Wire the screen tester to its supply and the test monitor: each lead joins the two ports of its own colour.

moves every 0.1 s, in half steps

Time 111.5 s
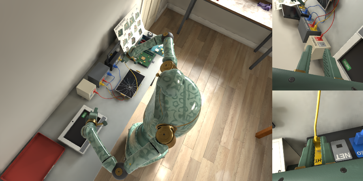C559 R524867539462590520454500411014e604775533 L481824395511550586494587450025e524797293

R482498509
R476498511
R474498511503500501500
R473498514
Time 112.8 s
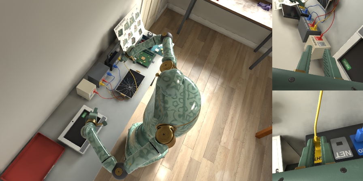C559 R522867541462590520453500412014e603776533 L481824395511550586494587450025e524797293

R502498499
hold
hold
R501498502
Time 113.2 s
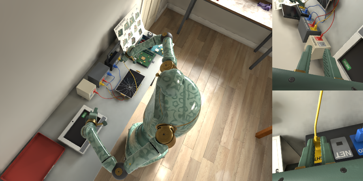C559 R522867541462590520453500412014e603776533 L481824395511550586494587450025e524797293

R501498502
R499498503
R499498503500500500510
R499498503500500500503
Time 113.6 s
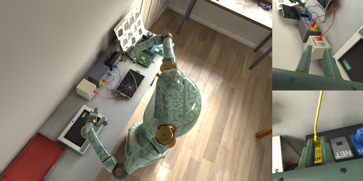C559 R522867541462590520454500411024e603776533 L481824395511550586494587450025e524797293

R501498502502500499510
R504498499
R506492498
R513476493
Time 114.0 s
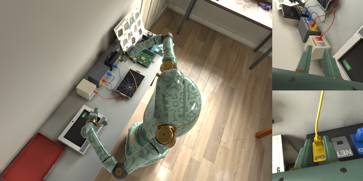C559 R523866541462590520454501411024e603776533 L481824395511550586494587450025e524797293

R523460488501500502508
R540446480
R555438470498500501513e564462490
R566438464e571458484
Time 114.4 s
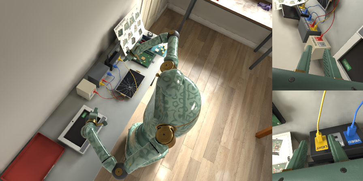C559 R532854536461590520453500411045e613769532 L481824395511550586494587450025e524797293

R568446464500500500505e569456480
R554460473
R536474481
R518488490
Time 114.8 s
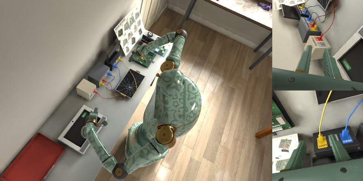C559 R543847530461590521453500412050e625761529 L481824395511550586494587450025e524797293

hold
hold
hold
hold
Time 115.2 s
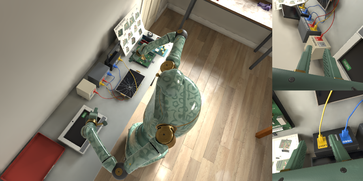C559 R543846530462590521453500411050e626761528 L481824395511550586494587450025e524797293

hold
hold
hold
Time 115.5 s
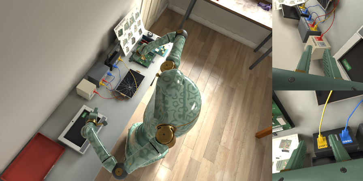C559 R543846530462590520453500411050e626761528 L481824395511550586494587450025e524797293

R502498499
done
